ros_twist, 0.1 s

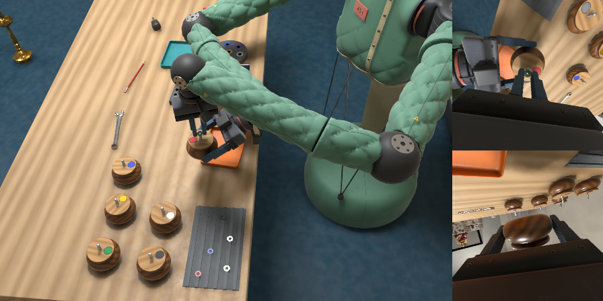R 842 72 123, 87 -23 -44, 26 97 0, 89. L 842 72 187, 0 0 -100, 93 -37 0, 15. Camera 1167 835 1099, -29 -56 -77, -84 54 -7

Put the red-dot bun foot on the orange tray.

right_twist: {linear: {x: 0.000, y: 0.000, z: 0.000}, angular: {x: 0.00, y: 0.00, z: 0.00}}
right_gripper: {position: 0.079}
left_twist: {linear: {x: 0.000, y: 0.001, z: -0.012}, angular: {x: 0.00, y: 0.00, z: 0.00}}
left_gripper: {position: 0.000}
